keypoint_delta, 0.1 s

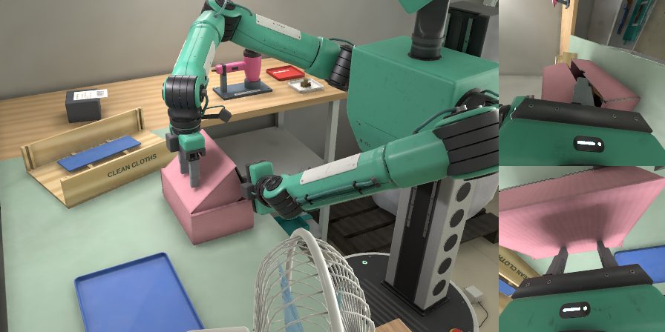R -145 602 991, -1 100 -1, 44 0 -90, 59. L -13 625 1000, -40 34 85, 16 94 -30, 0. Base. Camera 733, 0 50 86, 100 1 0

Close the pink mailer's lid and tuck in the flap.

R504509501500500505504500497 L496502498500503499499494501 B500500500
